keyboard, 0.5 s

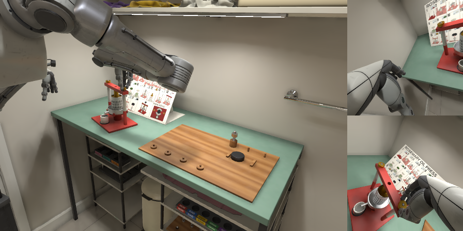R -232 304 1076, -1 100 0, 30 0 95, 18, tips 16 33 134, 25 68 135, 6 66 134, -11 46 61. L -569 338 1029, 0 100 0, 17 0 -99, 104, tips 9 10 133, 25 -112 135, 6 -113 135, -11 -113 131. Base. Camera 1370, 1 38 92, 100 -3 0

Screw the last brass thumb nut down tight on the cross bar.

R> d1 r1 s1 x15 thumb 0 -3 1 index 1 2 1 middle 0 1 1
